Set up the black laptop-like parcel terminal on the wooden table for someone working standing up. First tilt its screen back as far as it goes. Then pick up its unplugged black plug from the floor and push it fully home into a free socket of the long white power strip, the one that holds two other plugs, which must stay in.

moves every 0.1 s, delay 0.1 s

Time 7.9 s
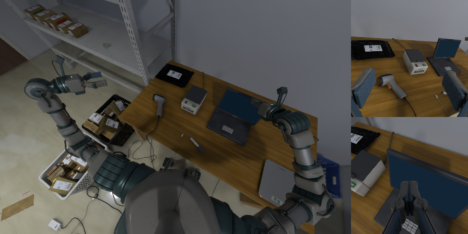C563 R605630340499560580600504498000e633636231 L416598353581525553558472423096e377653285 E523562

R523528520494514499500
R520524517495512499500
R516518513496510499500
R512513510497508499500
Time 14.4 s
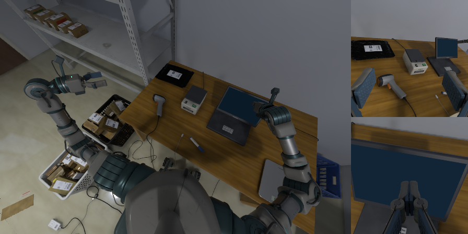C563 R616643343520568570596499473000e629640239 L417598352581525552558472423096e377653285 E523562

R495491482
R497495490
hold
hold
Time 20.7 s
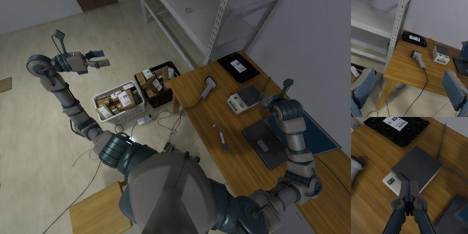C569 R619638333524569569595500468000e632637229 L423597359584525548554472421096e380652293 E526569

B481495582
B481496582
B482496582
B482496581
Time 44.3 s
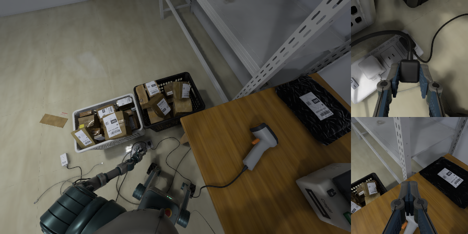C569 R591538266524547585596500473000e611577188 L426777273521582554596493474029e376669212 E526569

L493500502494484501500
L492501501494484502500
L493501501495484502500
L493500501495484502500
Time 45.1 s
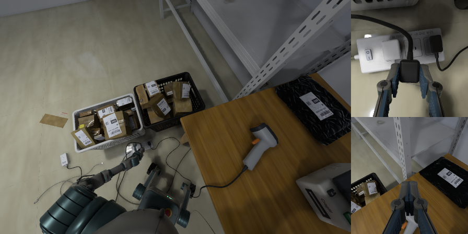C569 R591538266524547585596500473000e611577188 L420778274493591542597497523029e379672216 E526569

L495499501496489501500
L496499500497492501500
L498499500499495501500
L499499500500498500500
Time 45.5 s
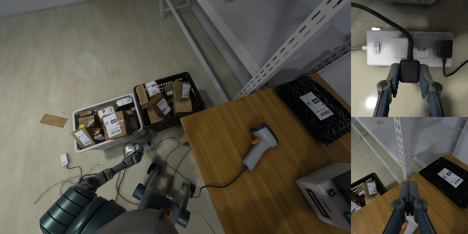C569 R591538266524547585596500473000e611577188 L418778274486593535593500538029e381673217 E526569

hold
hold
L503498509
L507499518
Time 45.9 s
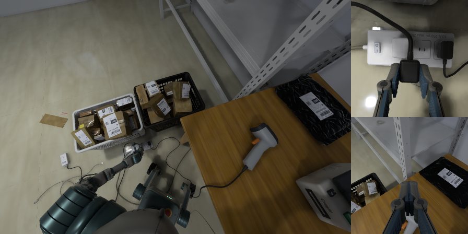C569 R591538266524547585596500473000e611577188 L418779275486593535592500538029e382673217 E526569

L509501522
L508505522
L505512517
L503519509
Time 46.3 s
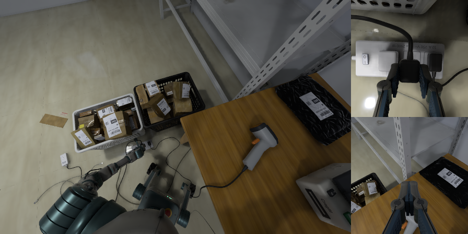C569 R591538266524547585596500473000e611577188 L421781284486593535592500538029e386676223 E526569

L502520503
L501518501
L500515500
L500512500
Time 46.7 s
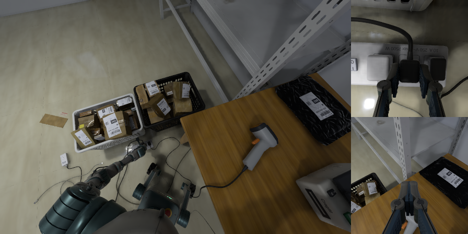C569 R591538266524547585596500473000e611577188 L422790286486593535592500538029e394679227 E526569

L499509499
L500505500
L500502500
hold
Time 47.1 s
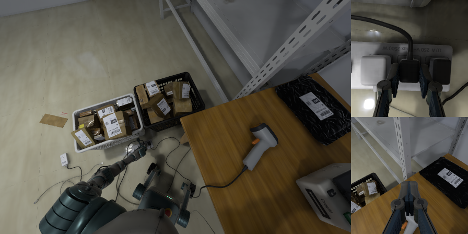C569 R591538266524547585596500473000e611577188 L422794286486593535592500538029e399680228 E526569

hold
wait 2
L500501500
L500504500
L500505500
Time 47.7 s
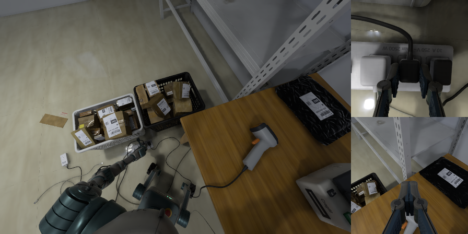C569 R591538266524547585596500473000e611577188 L422795286486593535592500538029e399681228 E526569

L500505500
L500505499
L501507499
hold
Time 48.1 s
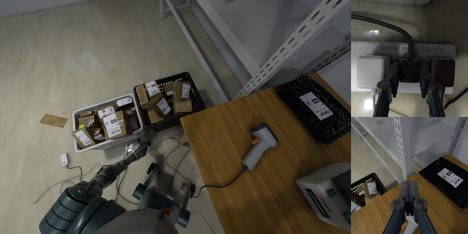C569 R591538266524547585596500473000e611577189 L422797286485593535592500538029e402681230 E526569

hold
hold
hold
L500507499
L500509499
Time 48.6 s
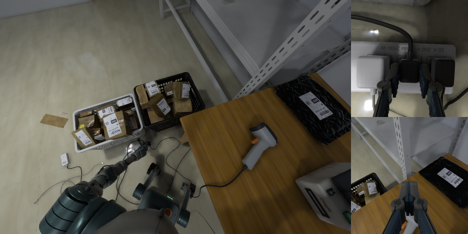C569 R591538266524547585596500473000e611577189 L421797287485592535592500538029e402682230 E526569

L500510499
L500511499
L500511499
hold
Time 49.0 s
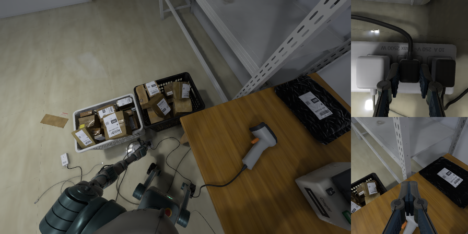C569 R591538267524547585596501473000e610577190 L421797287485592535592501538029e402682231 E526569

hold
L500512499
hold
L500511499
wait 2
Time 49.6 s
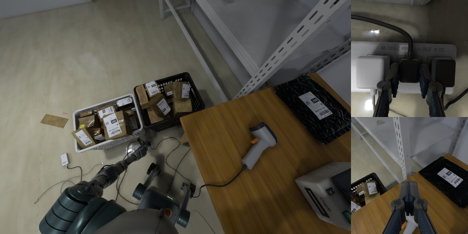C569 R591538267524547585596501473000e610577190 L421797287485592535592501538029e402682231 E526569

hold
hold
L500502499
L500504499
L500502499
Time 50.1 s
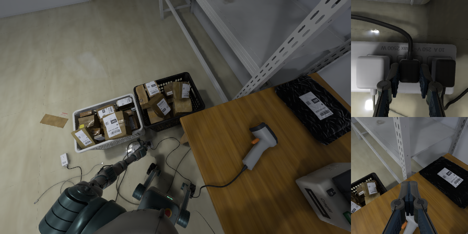C569 R591538266524547585596500473000e610577189 L421797286485593535592501538029e402681230 E526569

L500501500
hold
hold
L500499500
L500497500
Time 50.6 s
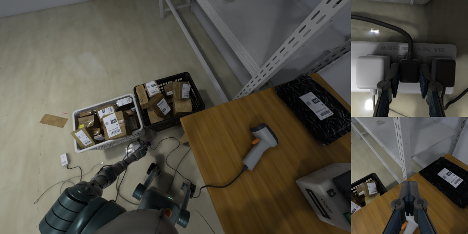C569 R591538266524547585596500473000e611576188 L422797286485593535592501538029e402681230 E526569

hold
L500497499
hold
hold
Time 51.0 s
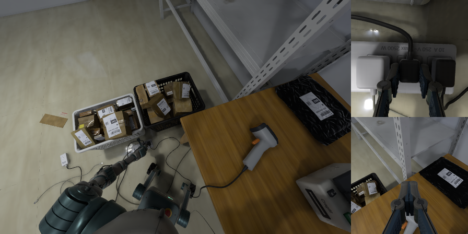C569 R591538266524547585596500473000e611576188 L422796286486593535592500538029e401681229 E526569

L500498499500500500510
L500498499500500500505
hold
hold
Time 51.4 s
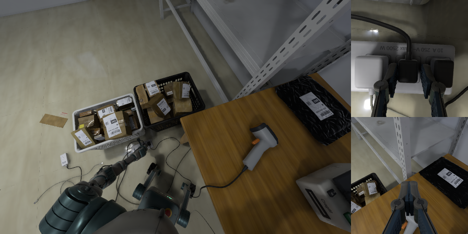C569 R591538266524547585596500473000e611576188 L422796286486593535592500538035e401681229 E526569

L500497499
L500491499
L501483498
L501473496
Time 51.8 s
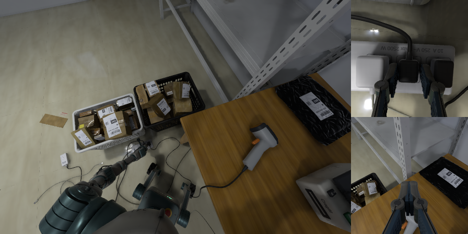C569 R591538266524547585596500473000e611576188 L422795286486593535592500538034e400681228 E526569

L501466495
L502462491
L504460488
L505460486
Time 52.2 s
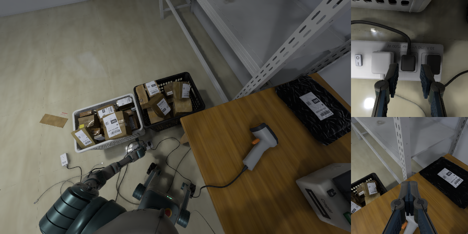C569 R591538266524547585596500473000e611577188 L423781284486593535592500538034e388676224 E526569

L505463486
L504469487
L503473490e491494492
L502479492
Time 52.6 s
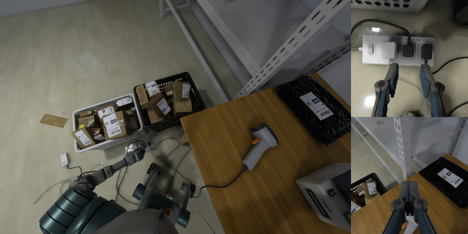C569 R591538266524547585596500473000e611577188 L425766278486593535592500538034e379671220 E526569

L502484494
L501491497
hold
hold
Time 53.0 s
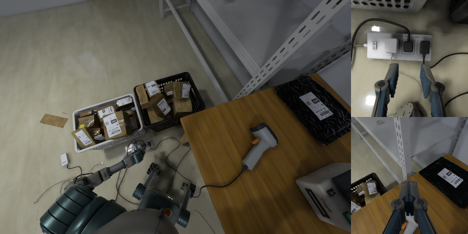C569 R591538266524547585596500473000e611577188 L426759276486593535592500538034e376670217 E526569

L500499499
hold
hold
hold
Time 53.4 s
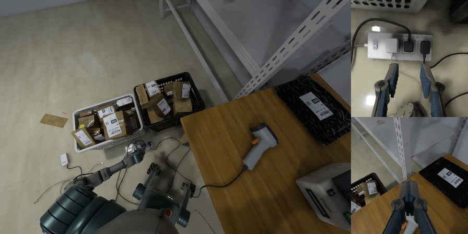C569 R591538266524547585596500473000e611577188 L426759276486593535592500538034e376670217 E526569

hold
hold
hold
hold
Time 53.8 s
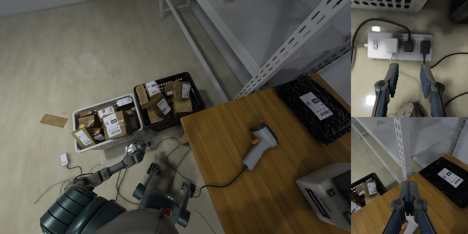C569 R591538266524547585596500473000e611577188 L426759276486593535592500538034e376670217 E526569

done
